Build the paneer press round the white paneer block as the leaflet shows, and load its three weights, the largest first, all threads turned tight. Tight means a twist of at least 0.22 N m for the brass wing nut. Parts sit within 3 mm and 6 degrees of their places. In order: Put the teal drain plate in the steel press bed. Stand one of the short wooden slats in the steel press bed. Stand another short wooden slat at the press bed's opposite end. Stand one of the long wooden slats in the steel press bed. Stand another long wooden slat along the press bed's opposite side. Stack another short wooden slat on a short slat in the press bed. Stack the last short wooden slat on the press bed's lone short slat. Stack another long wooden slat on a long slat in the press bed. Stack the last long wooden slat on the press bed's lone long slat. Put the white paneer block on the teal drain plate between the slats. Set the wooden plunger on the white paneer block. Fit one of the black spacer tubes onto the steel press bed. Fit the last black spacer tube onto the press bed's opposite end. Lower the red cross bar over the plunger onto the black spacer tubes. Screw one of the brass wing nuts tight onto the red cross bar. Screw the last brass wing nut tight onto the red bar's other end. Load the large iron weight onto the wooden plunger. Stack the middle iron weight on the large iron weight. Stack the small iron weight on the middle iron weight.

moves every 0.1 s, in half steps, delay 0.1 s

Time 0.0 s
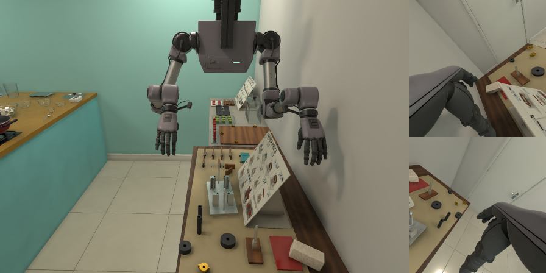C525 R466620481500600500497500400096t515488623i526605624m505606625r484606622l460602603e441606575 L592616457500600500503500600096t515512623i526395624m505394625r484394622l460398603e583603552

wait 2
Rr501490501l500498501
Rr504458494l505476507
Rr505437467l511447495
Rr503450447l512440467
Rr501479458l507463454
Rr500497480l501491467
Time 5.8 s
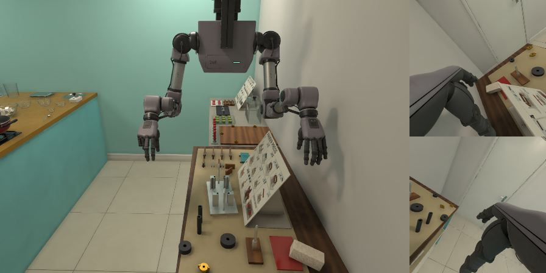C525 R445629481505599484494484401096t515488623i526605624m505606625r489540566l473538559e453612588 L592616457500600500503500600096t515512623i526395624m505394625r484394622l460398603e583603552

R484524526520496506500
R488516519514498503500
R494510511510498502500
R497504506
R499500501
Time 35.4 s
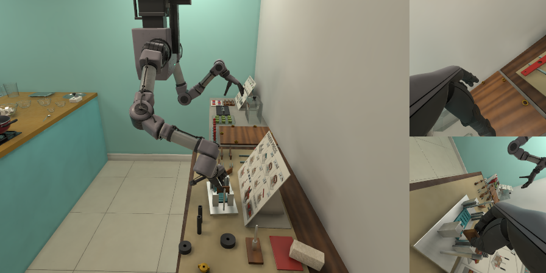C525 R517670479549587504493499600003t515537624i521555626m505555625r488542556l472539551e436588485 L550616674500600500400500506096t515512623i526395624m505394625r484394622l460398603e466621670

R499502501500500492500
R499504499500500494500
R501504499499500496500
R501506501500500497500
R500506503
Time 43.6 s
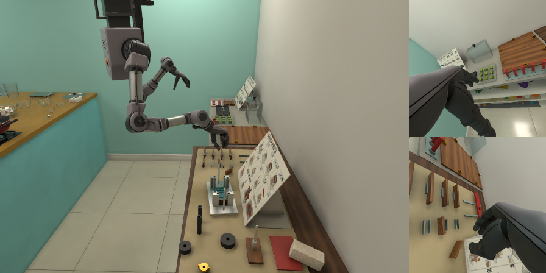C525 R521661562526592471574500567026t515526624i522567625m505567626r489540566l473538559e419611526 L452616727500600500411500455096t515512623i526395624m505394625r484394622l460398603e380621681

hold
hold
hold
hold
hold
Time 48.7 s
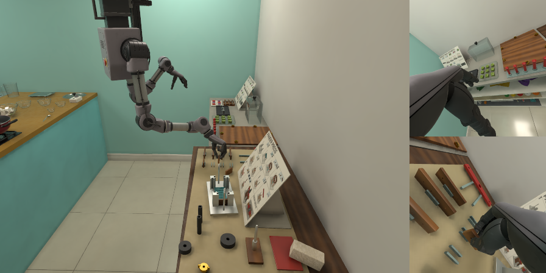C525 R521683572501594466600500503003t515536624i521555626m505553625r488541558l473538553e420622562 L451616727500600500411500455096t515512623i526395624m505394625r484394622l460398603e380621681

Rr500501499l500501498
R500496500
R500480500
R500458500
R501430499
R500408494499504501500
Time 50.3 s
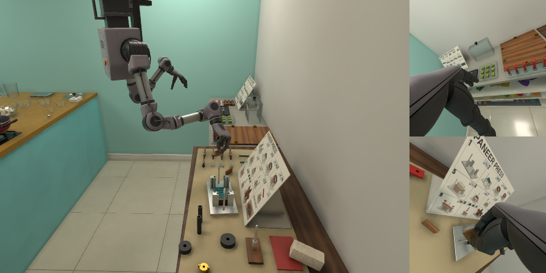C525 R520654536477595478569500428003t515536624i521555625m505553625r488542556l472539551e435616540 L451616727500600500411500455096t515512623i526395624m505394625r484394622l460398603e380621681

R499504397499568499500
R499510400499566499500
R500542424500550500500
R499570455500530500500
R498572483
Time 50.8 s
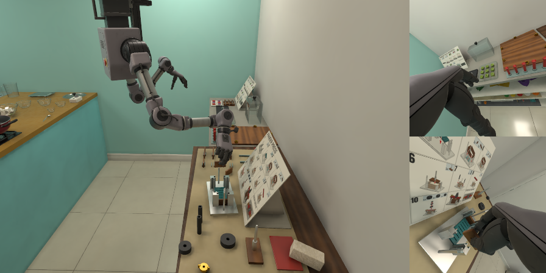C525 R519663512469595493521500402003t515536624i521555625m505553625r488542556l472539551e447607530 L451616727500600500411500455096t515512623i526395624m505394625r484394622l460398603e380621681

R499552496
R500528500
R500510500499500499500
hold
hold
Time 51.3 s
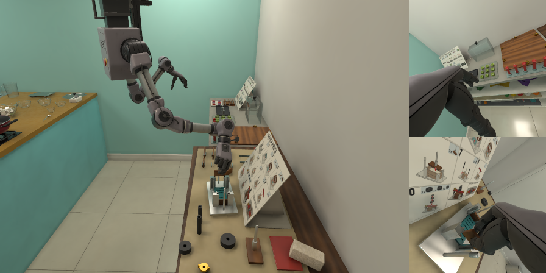C525 R519670512470595493520499402003t515536624i521555625m505553625r488542556l472539551e448609534 L451616727500600500411500455096t515512623i526395624m505394625r484394622l460398603e380621681

R501500501500500503500
R501502501500500506500
R501502501500500508500
R500502500500500508500
R503502500500500506500
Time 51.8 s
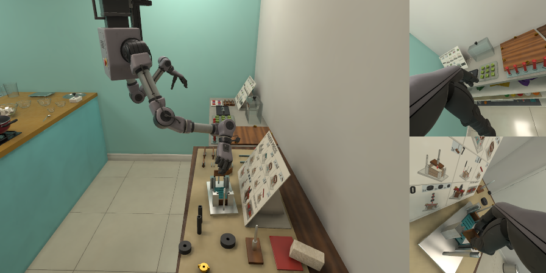C525 R519670512465593493520500402003t515536624i521555625m505553625r488542556l472539551e450609536 L451616727500600500411500455096t515512623i526395624m505394625r484394622l460398603e380621681

R503506500498500504500
R500506500
R500506500500498500500
hold
R501504499500496500500
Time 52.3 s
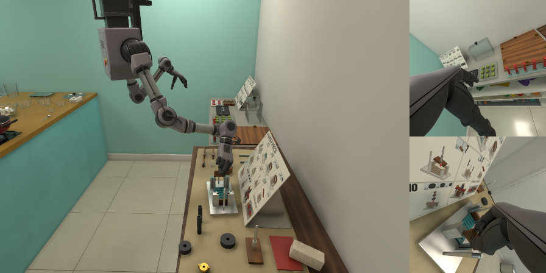C525 R519671512463593492521500402003t515536624i521555625m505553625r488542556l472539551e451609537 L451616727500600500411500455096t515512623i526395624m505394625r484394622l460398603e380621681

R503502500500496500500
R503502500
hold
R501502501500502500500
R499502501500504500500
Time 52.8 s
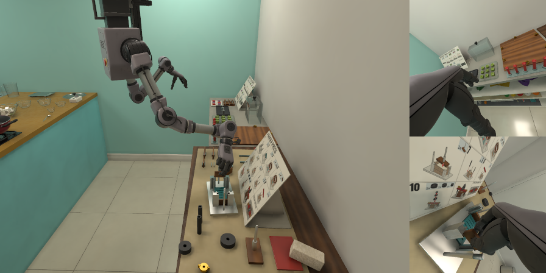C525 R520672512464593491522500403003t515536624i521555625m505553625r488542556l472539551e451609538 L451616727500600500411500455096t515512623i526395624m505394625r484394622l460398603e380621681

R499502501500506500500t502520492i499487495m500490495r500501499l500501500
R500502500500506500500
hold
R500502500500502497500
hold
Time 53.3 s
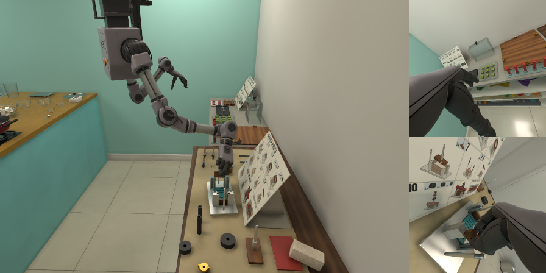C525 R520672512464593493518500402003t515536624i521555626m505553625r488543555l472540551e452609538 L451616727500600500411500455096t515512623i526395624m505394625r484394622l460398603e380621681

R497504500502498496500
R497504500500496494500
R497504500
hold
hold
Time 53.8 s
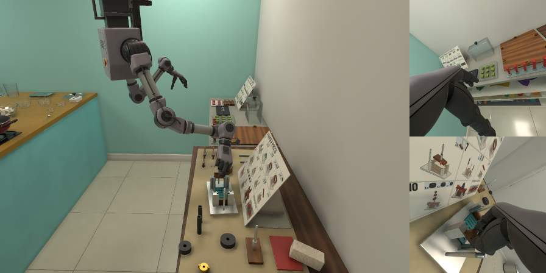C525 R519673512467594492520499402003t515536624i521555626m505553625r488543555l472540551e450610537 L451616727500600500411500455096t515512623i526395624m505394625r484394622l460398603e380621681

hold
R497504500500500497500
R497512500500500494500
R497526500500498494500
R499538499
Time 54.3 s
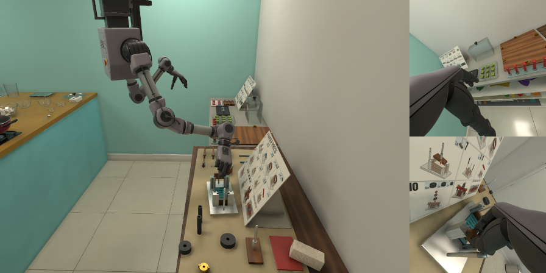C525 R519675512469595492520499402003t515536624i521555626m505553625r488543555l472540551e449610537 L451616727500600500411500455096t515512623i526395624m505394625r484394622l460398603e380621681

R500548500
R500552500
R500544503
R500530503
R500516503501500499500
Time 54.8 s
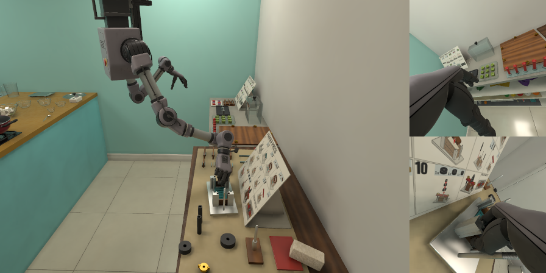C525 R519686512470595492520499402003t515536624i521555626m505553625r488543555l472540551e451611543 L451616727500600500411500455096t515512623i526395624m505394625r484394622l460398603e380621681

hold
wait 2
R500500503t501511497i499493498m500495498
R500498503t500499500i500499500m500499500
Ri500501500m500501500
R500496503
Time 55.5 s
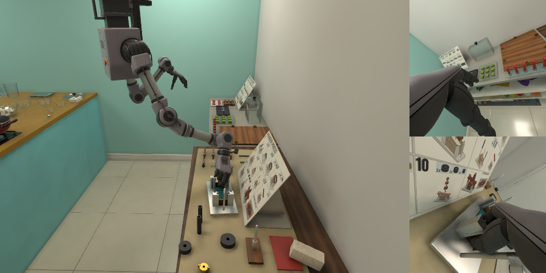C525 R519687512470595493520499402007t515534624i521557626m505554626r488543555l472540551e451611543 L451616727500600500411500455096t515512623i526395624m505394625r484394622l460398603e380621681

R500482503t500500499i500501499m500501499
R501464501t500499500
R503448500t500495500i500504500m500505500r500500501
R501442501t500492501i501510500m500512500r500498505l500499504
R510442510500496500500t500492500i501512499m500512500r500499505l501497505
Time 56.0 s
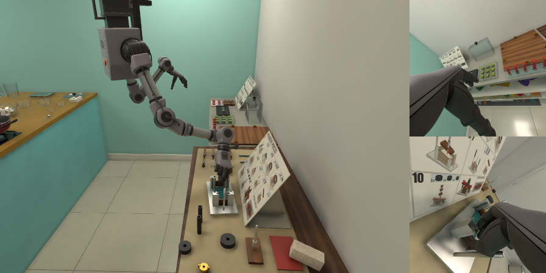C525 R519677512471595493520499402016t516530624i522562626m505560625r488543557l472540552e448610538 L451616727500600500411500455096t515512623i526395624m505394625r484394622l460398603e380621681

R518452525500488500500t499493500i501506500m500507500r500499505l501498506
R536472551502478496500t498494500r500499505l500499504
R551494573502470493500t499498500r500499504l500500503
R561506586503464492500t500501500i500499500r500499504l500500502
R562508587503462492500t500503500
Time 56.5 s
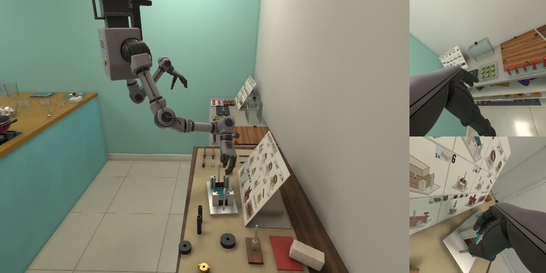C525 R528671524476596489537499407029t515524624i522568626m505567625r489541564l473538559e449612541 L451616727500600500411500455096t515512623i526395624m505394625r484394622l460398603e380621681

R558506588506462492500
R553508592506460492500
R545508598507458490500
R533508600507458490500
R520506604509456492500
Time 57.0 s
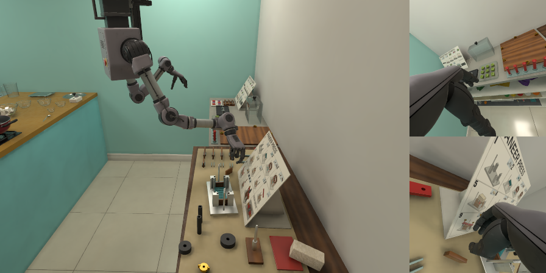C525 R543673551488598487570499429026t515526624i522568626m505567625r489540566l473538559e451615559 L451616727500600500411500455096t515512623i526395624m505394625r484394622l460398603e381621681

R508506605509456492500
R492506606510456493500
R477506604509458495500
R464504596510462496500
R454504595510462496500
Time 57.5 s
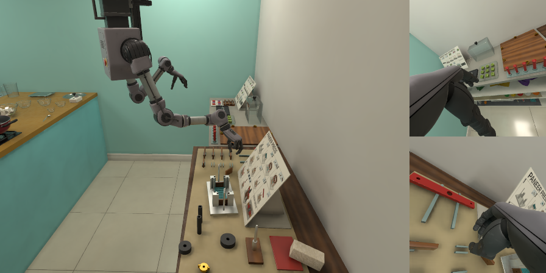C525 R540674578497600492592500460026t515526624i522568626m505567625r489540566l473538559e441619569 L451616727500600500411500455096t515512623i526395624m505394625r484394622l460398603e381621681

R450504596510462496500
R450504593509464497500
R453506588508466500500
R461512575508470500500
R473522550506480500500
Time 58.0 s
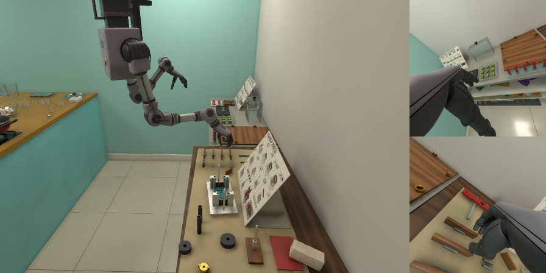C525 R529675599500600498599500488026t515526624i522568626m505567625r489540566l473538559e429621576 L451616727500600500411500455096t515512623i526395624m505394625r484394622l460398603e381621681

R486530524
R497522506503498500500
hold
hold
hold
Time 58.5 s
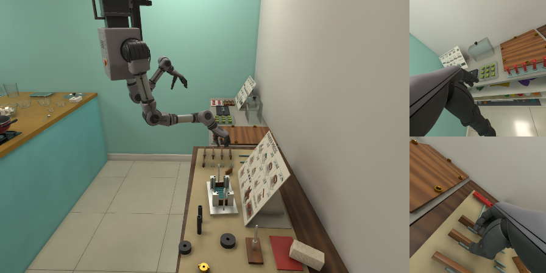C525 R527680604500600500600500495026t515526624i522568626m505567625r489540566l473538559e426622579 L451616727500600500411500455096t515512623i526395624m505394625r484394622l460398603e380621681

R500514500
R500528500
R500536500499500501500
R501538499
R501534499
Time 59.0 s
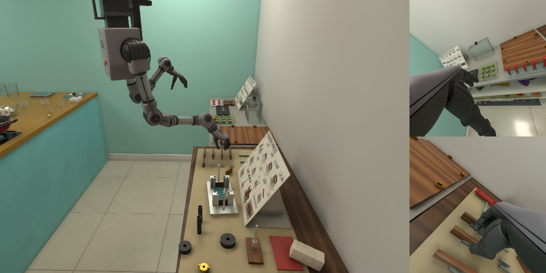C525 R527687604500600500600500495026t515526624i522568626m505567625r489540566l473538559e427621579 L451616727500600500411500455096t515512623i526395624m505394625r484394622l460398603e380621681

R500528500
R500514500
R500506500
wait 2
Rt500501500i500498500m500498500
Rt500504500i499494500m500495500
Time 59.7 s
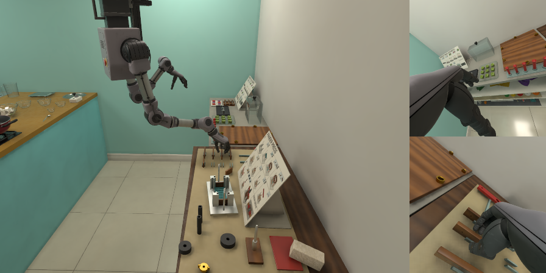C525 R527690604500600500600500495026t515527624i522567625m505567625r489540566l473538559e428621579 L451616727500600500411500455096t515512623i526395624m505394625r484394622l460398603e380621681

Rm500495500
Rt500504500i499494500m500495500
Rt500504500i499494500m500495500
Ri499494500m500495500
Rt500504501i499494500m500494500
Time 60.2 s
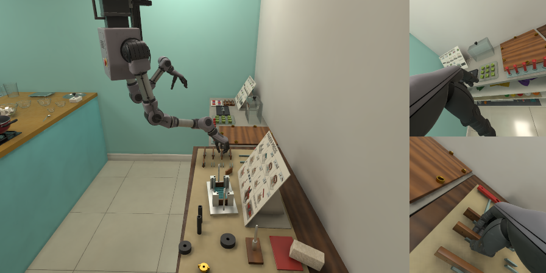C525 R527690604500600500600500495012t515532624i521559626m505560626r489540566l473538559e428621579 L451616727500600500411500455096t515512623i526395624m505394625r484394622l460398603e380621681

Rt500504500i499493499m500494499
Rt500505500i500498499m500494500
Rt501506498i500496498m500498498
Rt502515495i499492497m500495497r500500498l500500498
Rt503522491i499488495m500491494r500500497
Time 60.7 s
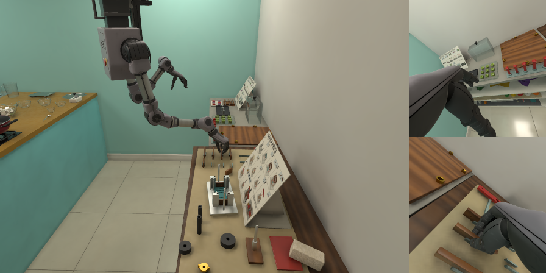C525 R527690604500600500600500495005t515535625i521555626m505556625r489540566l473538559e428621579 L451616727500600500411500455096t515512623i526395624m505394625r484394622l460398603e380621681

R500498500t502522491i499487495m500489494r500500497l500500497
R500484500t502522491i499486494m500488494r500500497
R500468500i499486495r500500497l500500498
R500462500r500500497l500500498
R500466500r500500497l500500498
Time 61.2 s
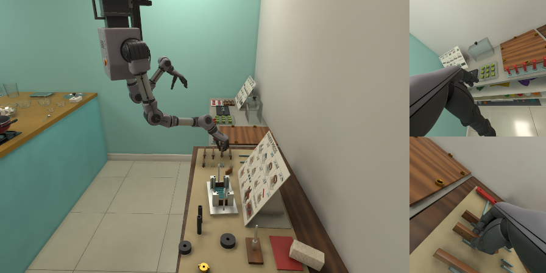C525 R527686604500600500600500495003t515536624i521555626m505555625r489540561l473538556e428621579 L451616727500600500411500455096t515512623i526395624m505394625r484394622l460398603e380621681

R500478500
Rt503522491r500501497l500501498
hold
hold
R503496486r500501499l500501498
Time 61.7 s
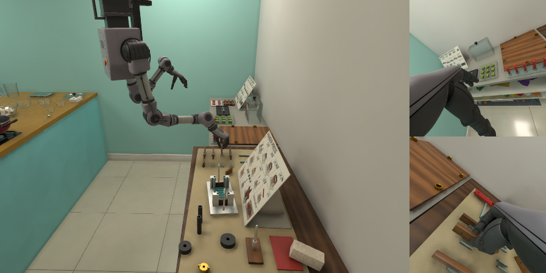C525 R527682604500600500600500495003t515536624i521555626m505555625r488541557l473539553e427621579 L451616727500600500411500455096t515512623i526395624m505394625r484394622l460398603e380621681

R507492469500496500500
R510488447500492500500
R512484431501490501500
R514482424503488500500
R514484430503488500500
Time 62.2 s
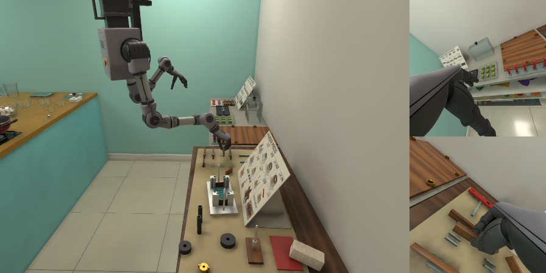C525 R529679591499600501600501502003t515536624i521555626m505555625r488542556l472540551e428622566 L451616727500600500411500455096t515512623i526395624m505394625r484394622l460398603e380621681

R510488444500490500500
R507490463500494500500
R503494483
hold
R500502500
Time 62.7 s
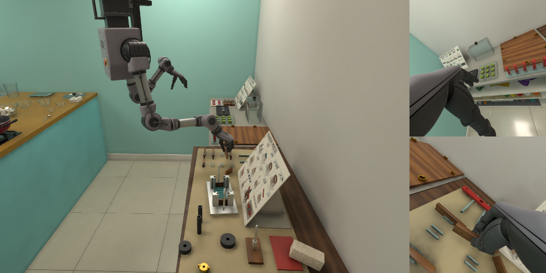C525 R531677582499600501600500507003t515536624i521555626m505555625r488542556l472540551e429621556 L451616727500600500411500455096t515512623i526395624m505394625r484394622l460398603e380621681

hold
hold
hold
B502499495
B506497482
R501498499 B512494464
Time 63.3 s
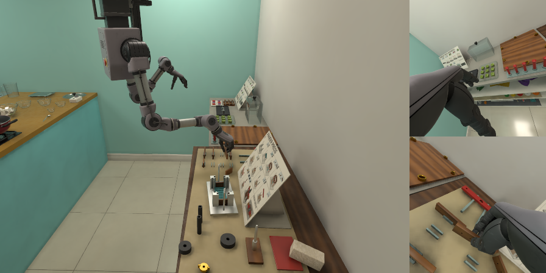C525 R531677582499600501600501506003t515536624i521555626m505555625r488542556l472540551e429621556 L451616727500600500411500455096t515512623i526395624m505394625r484394622l460398603e381621681

B517491448
B520490439
B519490439
B518490444
B513493458
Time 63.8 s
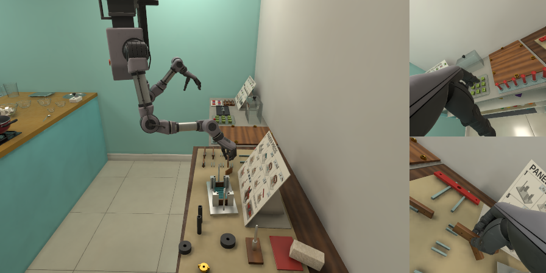C525 R532677552500600502599500486003t515536624i521555626m505555625r488542556l472540551e427621546 L483616710500600500404500474096t515512623i526395624m505394625r484394622l460398603e407620679

B507496478
hold
hold
hold
hold
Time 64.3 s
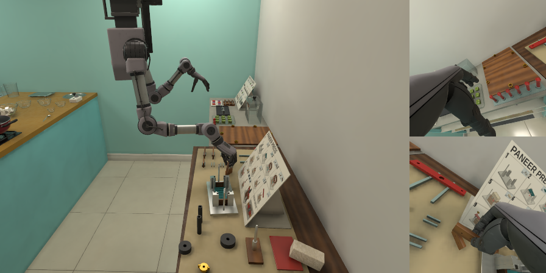C525 R531677543500600501598500481003t515536624i521555626m505555625r488542556l472540551e426621545 L491616704500600500402500479096t515512623i526395624m505394625r484394622l460398603e412621678

hold
R500484497
R499468490500498500500
R498454469500496500500
R496452446501492501500
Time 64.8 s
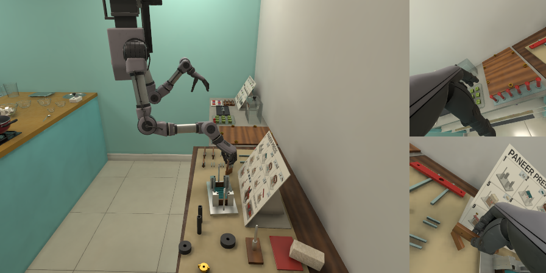C525 R531674542500600501598500481003t515536624i521555626m505555625r488542556l472540551e426621543 L491616704500600500402500479096t515512623i526395624m505394625r484394622l460398603e411621678

R493462422501488501500
R492478409501486501500t504521492i499485494m500489495r500501500l500501500
R492488404503484500500
R494492399503484500500
R493492402503486500500
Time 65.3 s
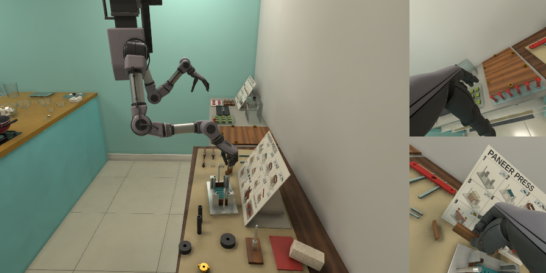C525 R530666520499600503600501493003t515536624i521555626m505554625r488543556l472540551e424609513 L491616704500600500402500479096t515512623i526395624m505394625r484394622l460398603e411621678

R492492401501486501500
R493498411500486500500
R496506425501488499500
R495520453
R499526482500498500500
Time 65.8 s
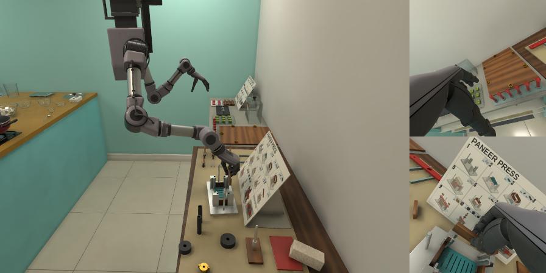C525 R528665499498600504600501505003t515536624i521554626m505554625r488543556l472540551e426596499 L491616704500600500402500479096t515512623i526395624m505394625r484394622l460398603e411621678

R500522500
hold
hold
hold
R500500503497498500500
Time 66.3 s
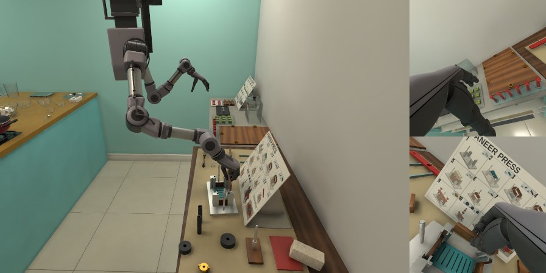C525 R528669497498600504600501506003t515536624i521554626m505554625r488543556l472540551e427598500 L491616704500600500402500479096t515512623i526395624m505394625r484394622l460398603e411621678

R500500500494496500500
R500502500494496500500
R501504501494498500500
R501506501497498500500
R501506501
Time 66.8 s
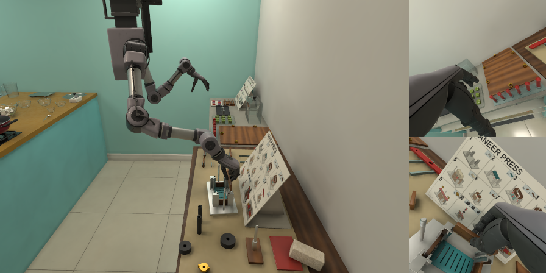C525 R528670497499600500600502508003t515536624i521554626m505554625r488543556l472540551e426599501 L491616704500600500402500479096t515512623i526395624m505394625r484394622l460398603e411621678

R501504499
R501504501
R500504503500498500500
R500502503
R500502503t502521492
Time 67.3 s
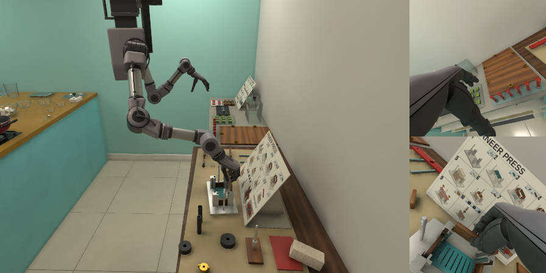C525 R528671497499600499600502509003t515536624i521554626m505554625r488543556l472540551e427599502 L491616704500600500402500479096t515512623i526395624m505394625r484394622l460398603e411621678

hold
R499502501500502500500
R497502500
R497504500500502500500
R499502499500502500500
